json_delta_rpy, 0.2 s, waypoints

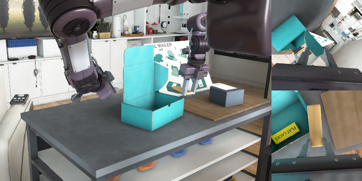R 402 -161 120, 23 -6 -97, -22 -97 1, 33. L 494 160 179, 47 -84 -29, 69 15 71, 40. Base. Camera -392 796 462, 74 -62 -27, -64 -77 2

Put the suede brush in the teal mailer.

{"right": {"position": {"x": 10.7, "y": 23.5, "z": -1.5}, "rotation": {"roll": 0.2, "pitch": -0.3, "yaw": 9.0}, "grip": 0.25}, "left": {"position": {"x": 0.4, "y": -0.1, "z": 0.0}, "rotation": {"roll": -0.1, "pitch": 0.3, "yaw": 0.0}}, "base": {"forward": 0.1, "left": 1.0, "turn_left": 0.0}}
